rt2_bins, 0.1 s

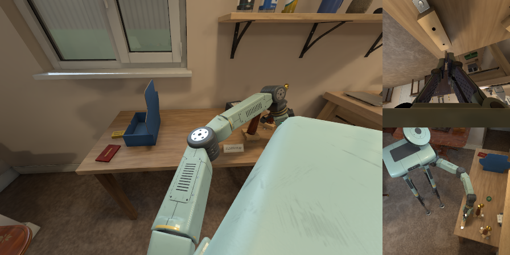R 174 -739 865, -49 -32 -81, 38 -92 14, 5. Base. Camera 213 -65 1272, 53 -60 -61, -75 -66 0

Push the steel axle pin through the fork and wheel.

0 134 132 132 119 123 116 255 128 128 128
